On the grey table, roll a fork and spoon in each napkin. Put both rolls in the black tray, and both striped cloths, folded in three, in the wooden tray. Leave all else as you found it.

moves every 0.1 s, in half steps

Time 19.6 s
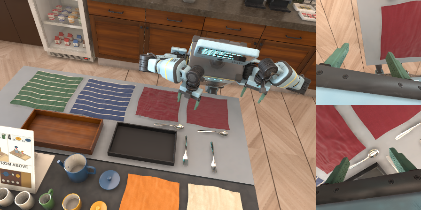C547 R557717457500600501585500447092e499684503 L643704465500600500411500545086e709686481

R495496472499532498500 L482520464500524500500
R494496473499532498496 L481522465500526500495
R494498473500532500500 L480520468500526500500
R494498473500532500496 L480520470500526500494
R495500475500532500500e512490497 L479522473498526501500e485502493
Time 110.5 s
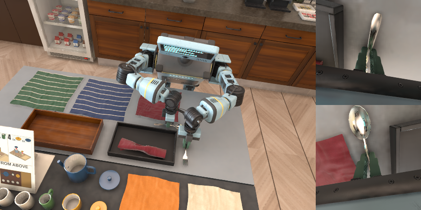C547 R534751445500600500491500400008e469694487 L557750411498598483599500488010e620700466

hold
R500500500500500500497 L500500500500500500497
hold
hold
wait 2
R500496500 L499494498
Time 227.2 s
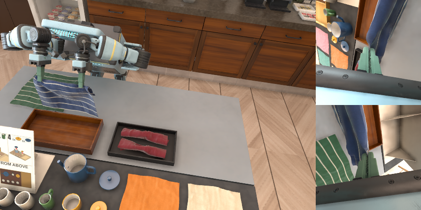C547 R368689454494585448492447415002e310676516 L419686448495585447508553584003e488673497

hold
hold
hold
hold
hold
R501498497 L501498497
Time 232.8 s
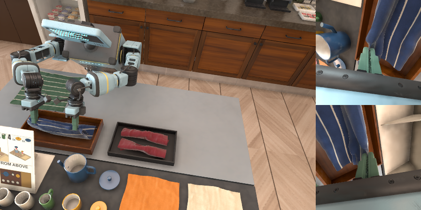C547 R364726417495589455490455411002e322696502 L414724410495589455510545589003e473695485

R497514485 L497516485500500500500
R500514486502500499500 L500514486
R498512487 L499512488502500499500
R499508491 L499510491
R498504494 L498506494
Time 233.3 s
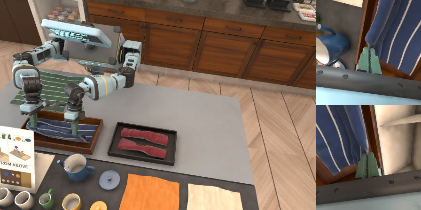C547 R363730413495590456490456411002e325698500 L414728407495590456510544589003e469697484

R501502497
hold
hold
hold
hold
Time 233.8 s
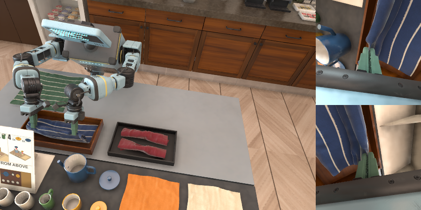C547 R363730413495590456490456411002e325698500 L414728406495590456510544589003e469697484

hold
hold
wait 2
R499498503 L499498503
R499494506 L501496504
R500490510 L501490509
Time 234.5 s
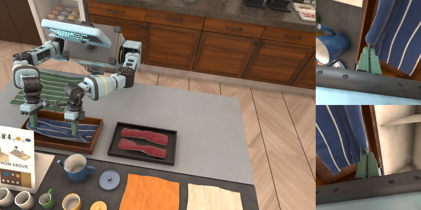C547 R363729413495590456490456411002e324698500 L414727407495590456510544589003e469697484

R501486512 L502486513
R501484516 L501482516498500501500
R502484518498500501500 L500482517
R501484516 L501480519
R500482517 L502482518
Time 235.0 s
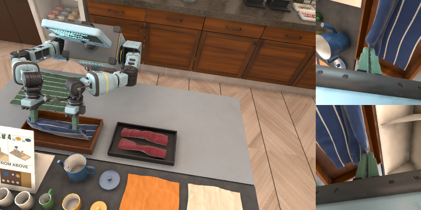C547 R363725418495589455490455411002e321696502 L414722412495589455510545589003e473695485

R501480519 L501482516498500501500e513482505
R502482518497500499500 L501482516
R501484516 L502480518
R500482517 L502482518500498500500
R502482518 L501482516
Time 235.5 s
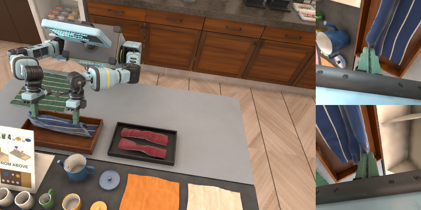C547 R364720423495589454490454412002e318693504 L415717416495589454509546588003e477691486

R502482518498500501500 L502480518498500501500
R502482518 L502482518
R502482518 L502482518
R502482518 L501482519499500498500
R501482519497500499500 L502482518
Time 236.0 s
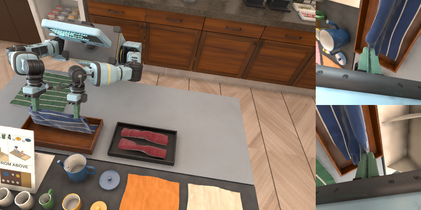C547 R364715428495588453490453412002e316691505 L415712421495588453509547588003e480688487

R501482519 L502482518497500499500
R502482518e491486511 L502482518
R502482518e495480511 L502482518
R502482518498500501500e494486509 L501482519
R501482519 L501482519498500501500
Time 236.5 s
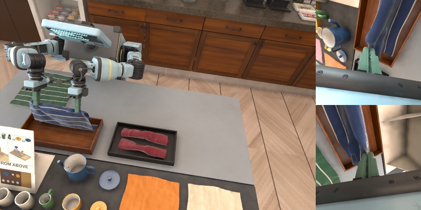C547 R365710433494587452490451413002e314687508 L416707427495588452509548587003e482686489

R502480518 L502482518
R502480518 L502482518
R501482516498500501500 L503482515
R501482516 L500480514499500498500
R503480515 L500478514497500499500
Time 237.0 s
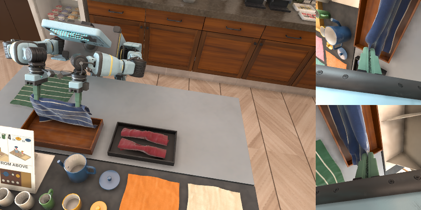C547 R365704437494587451491451414002e313685510 L416702431495587451509549586003e484683490

R502476513 L500478514
R502474513 L503476515
R501472516 L502472513
R501470516 L502472513e500480510
R502472513 L502474513
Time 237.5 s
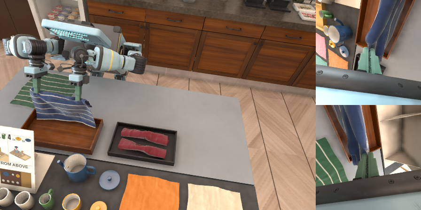C547 R366697441494587451490451414002e313681511 L417695435494587450509550586003e484679492

R502476511 L502478511
R500484507 L500484507
R501490504 L501490504
R499498503 L499498503
R501504502 L501504502
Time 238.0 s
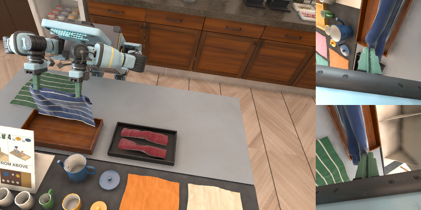C547 R366694443494587451491451414002e314679512 L417692437494587450509550586003e484677493

R500508500 L501508502
R500508500 L500508500
R499508498 L499508496
R497510492 L499510491
R497512485 L498512487
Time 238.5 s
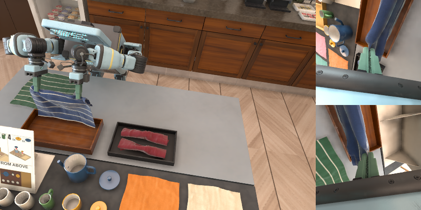C547 R366696442494587451490451413002e313680512 L417694436494587451509550586003e484679493

R498512479 L498512482502500499500
R499512477 L497512478
R497512475 L497512475
R496512473500500500500 L498514472
R498514472 L498514472501500502500
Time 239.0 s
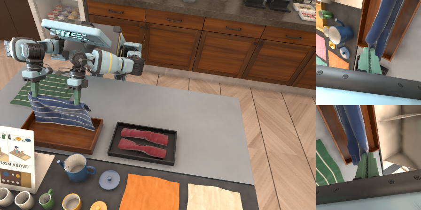C547 R365700435494587451490451413002e315682510 L416698429495587452510549587003e481681491

R497514475502500499500 L497514475
R497514478 L497514478
R498514479 L498516479
R498516479 L498516479
R498516482 L498516482
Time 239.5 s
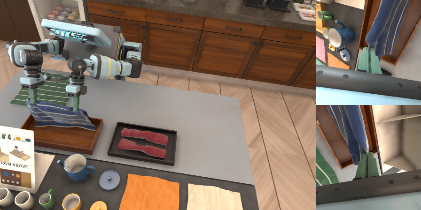C547 R365704429495588452490452413002e318685507 L416702423494588452509548587003e478684489

R498516482 L498516482502500499500
R498516482 L498518482e489502498
R498518482 L498518482
R498518482500500500500 L499518484
R498520482 L499520484
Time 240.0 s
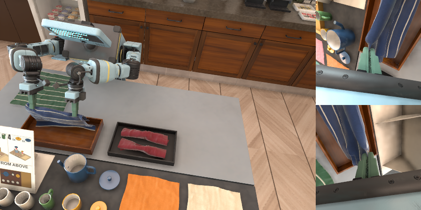C547 R364709424495588452490452413002e319687506 L415707418494588453509547588003e476686488

R499520481503500501500 L499518481
R498518482 L498518482500500500500
R498518482 L498520482
R498518482 L498520482
R499518484 L499518484500500500500
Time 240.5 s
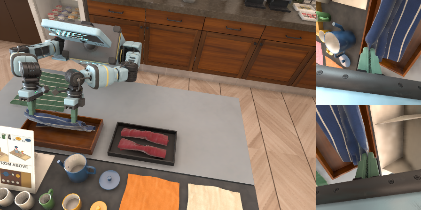C547 R363714419494588453490453412002e322690504 L414713413494588453509547588003e473689487

R498518482 L499518484
R498518482 L498518482502500499500
R498518482 L499518481
R498518482 L498518482
R499518481502500499500 L498518482
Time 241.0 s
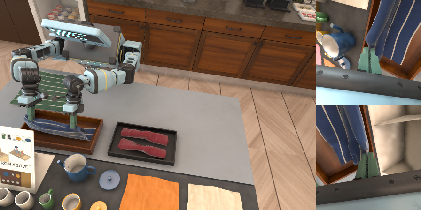C547 R363719414495588454490453412002e324693502 L414718408495589454510546588003e469692486

R498518482 L499518481
R498518482 L499518481
R498518482 L496518483
R498518482 L499518484500500500500
R498518482 L500518483
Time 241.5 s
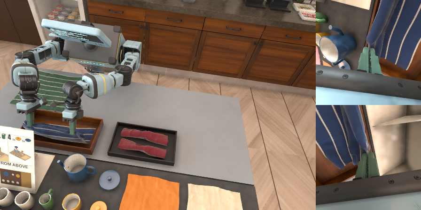C547 R362725409495589454490454412002e328695500 L413723403495589454510546588003e465695485

R498518482501500502500 L498518482
R499516484 L497516485502500499500
R500514486 L498514487
R500510490 L498510489
R498506494 L500506493
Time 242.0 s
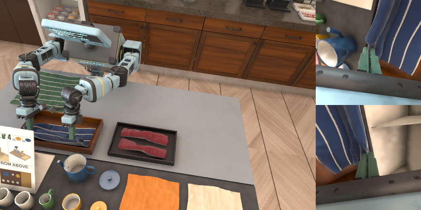C547 R362728406494589455490454412002e333698499 L413727400495589455510545589003e459697485

L501502497
R500502500
hold
R500500500502500499500
hold
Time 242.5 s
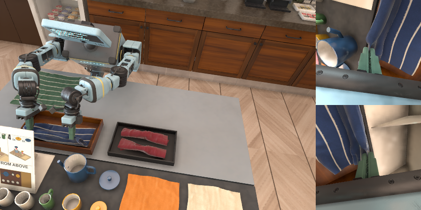C547 R362729406495589455490455411002e333698499 L413727399495589455510545589003e459698485

hold
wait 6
R500502500 L500502500
R501506502 L501506502
R501510504 L501510504
R502512506 L500512507
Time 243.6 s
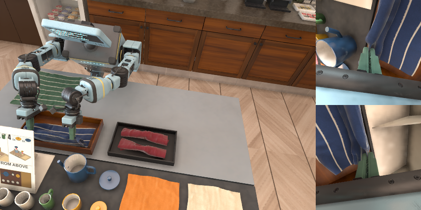C547 R362730406495589455490455411002e332698499 L413728400495589455510545589003e461698484

R501512509497500499500 L500512510
R502510513 L502512511501500502500
R501508516500500500500 L502510513
R501508516 L501506516e524494500
R501506516 L501504519
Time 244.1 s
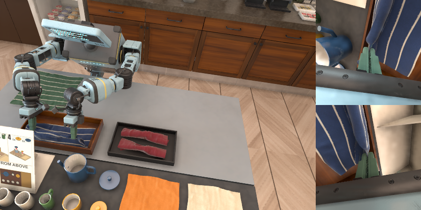C547 R363732410495589454490454412002e326700500 L413731403494589455509545589003e467699484

R501504519 L504502519
R504502519 L504502519
R502504521 L504502519
R502504521 L501504519
R501504519 L501504519
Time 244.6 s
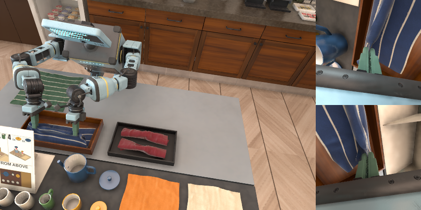C547 R363733415495589454490454412002e321700501 L414731408494589455509545589003e473698484

R502504518 L501506519
R501506516 L502506518
R501508516 L502508518
R503510515 L501508516
R503510515 L503510515
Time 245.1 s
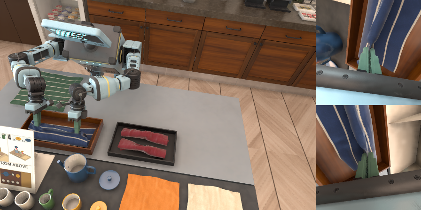C547 R364735420495589454490454412002e317701502 L414733413495589455509545589003e478699484

R501512516 L501512516
R501512516 L500512514
R502512513 L502512513
R502512513 L502514513
R502512513 L502514513
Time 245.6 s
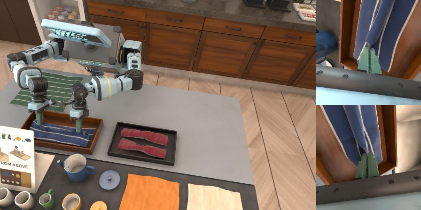C547 R364739424495589455490454412002e313702503 L415737417495589455509545589003e482700484

R502512513 L502512513
R502512513 L502512513
R501514512 L502514513
R501514512 L500514514
R502514513 L501514512
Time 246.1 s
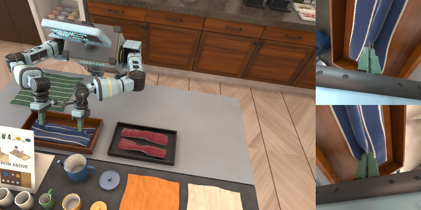C547 R364742427495589455490454412002e311704504 L415740421495589455509545589003e485702484

R502514513 L502514511e508498502
R502514511e494502502 L501514512
R500512507e493496505 L500510510
R500508507e495498503 L500508507
L501504504
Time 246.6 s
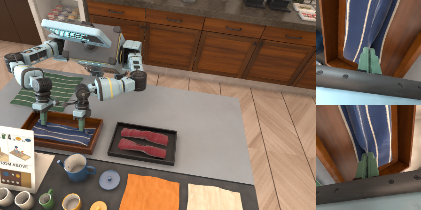C547 R365745430495589454490454412002e309704505 L415743424495589455509545589003e487702484

R501504502
hold
R500500500 L500500500
hold
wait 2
R500500500500500500510 L500500500500500500510
